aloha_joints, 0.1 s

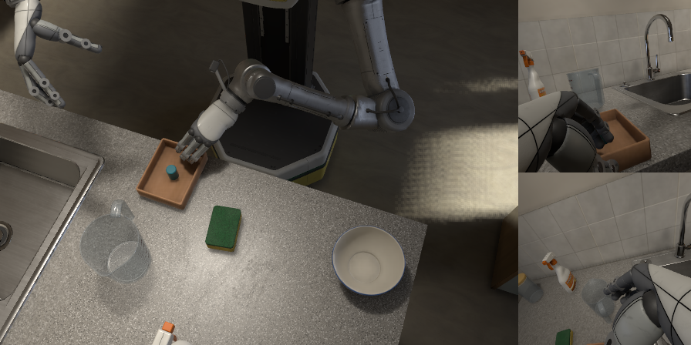R joints 75 55 -25 90 -98 84 -99, 655 -116 363, 1 76 -65, 94 -22 -24, 104, tips 9 -10 133, 25 112 135, 7 113 135, -11 113 131. L joints 40 39 -36 126 -158 69 -107, 577 9 39, 31 -49 -81, -93 2 -36, 23, tips 15 -31 134, 25 -70 135, 6 -71 135, -11 -71 131. Torso joints 687. Camera 1063 433 1092, -40 -20 -89, -35 93 -5
[0.691, 0.687, -0.636, 2.204, -2.762, 1.205, -1.871, 0.22, 0.015, -0.031, 0.134, 0.025, -0.070, 0.135, 0.006, -0.071, 0.135, -0.011, -0.071, 0.131, 1.306, 0.963, -0.434, 1.563, -1.711, 1.467, -1.727, 1.00, 0.009, -0.010, 0.133, 0.025, 0.112, 0.135, 0.007, 0.113, 0.135, -0.011, 0.113, 0.131, 0.687]

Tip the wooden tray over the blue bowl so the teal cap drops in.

[0.673, 0.658, -0.652, 2.188, -2.801, 1.192, -1.876, 0.22, 0.016, -0.031, 0.134, 0.025, -0.070, 0.135, 0.006, -0.071, 0.135, -0.011, -0.071, 0.131, 1.305, 0.963, -0.434, 1.564, -1.711, 1.467, -1.727, 1.00, 0.009, -0.010, 0.133, 0.025, 0.112, 0.135, 0.007, 0.113, 0.135, -0.011, 0.113, 0.131, 0.688]
